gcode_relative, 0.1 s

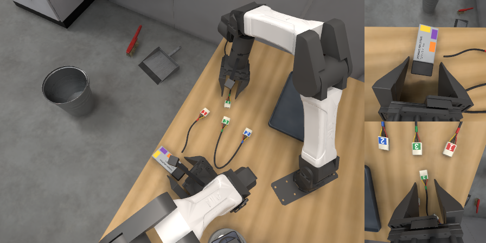R 394 -224 40, -21 17 -96, 60 80 1, 42. L 247 27 17, 57 24 -78, 40 -92 0, 72. Camera 89 84 729, 37 -17 -91, -42 -91 0

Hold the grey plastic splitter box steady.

T2 G91 G1 X0.0 Y0.0 Z-0.4
